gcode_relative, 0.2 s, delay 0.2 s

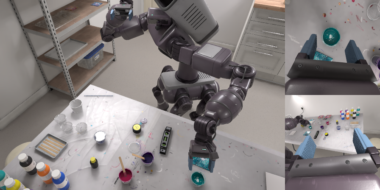R 543 52 1164, 33 94 -7, 94 -33 -3, 94. L 346 867 858, 19 56 -81, 95 -31 0, 72. Camera 661 1196 1645, -15 -70 -70, -98 21 0

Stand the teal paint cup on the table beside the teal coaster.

T2 G91 G1 X-4.7 Y-11.7 Z24.1 A0.0 B0.0 C0.0 S93.6
